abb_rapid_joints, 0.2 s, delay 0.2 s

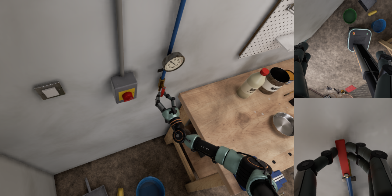R joints -13 44 70 -78 -39 51, 469 -721 1035, 71 -71 0, 70 70 11, 14, tips 0 -18 146, 12 13 145, -12 15 146. L joints 13 122 139 -59 76 -49, 312 325 1303, 0 0 -100, 0 -100 0, 126, tips 0 75 145, 12 -74 147, -12 -74 147. Torso joints 878. Camera 409 -202 1865, 13 -49 -86, -91 -40 9
T_ROB_R: MoveAbsJ [-13.1,44.0,70.4,-78.4,-39.1,51.3], vmax, fine, tool0;
T_ROB_R: g_MoveTo 14.1;
T_ROB_R: Set_thumb [0.0,-17.6,145.7];
T_ROB_R: Set_index [11.5,12.6,145.4];
T_ROB_R: Set_middle [-11.5,14.6,145.7];
T_ROB_L: MoveAbsJ [12.7,121.5,138.6,-58.9,76.3,-48.9], vmax, fine, tool0;
T_ROB_L: g_MoveTo 126.1;
T_ROB_L: Set_thumb [0.0,75.1,145.4];
T_ROB_L: Set_index [11.5,-74.1,146.5];
T_ROB_L: Set_middle [-11.5,-74.1,146.5];
Set_torso [877.6];

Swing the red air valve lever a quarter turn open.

T_ROB_R: MoveAbsJ [-13.2,44.1,71.0,-78.0,-39.1,50.7], vmax, fine, tool0;
T_ROB_R: g_MoveTo 0.0;
T_ROB_R: Set_thumb [0.0,-10.6,143.7];
T_ROB_R: Set_index [11.5,10.7,144.7];
T_ROB_R: Set_middle [-11.5,12.6,145.7];
T_ROB_L: MoveAbsJ [12.5,121.3,138.4,-59.0,76.4,-48.9], vmax, fine, tool0;
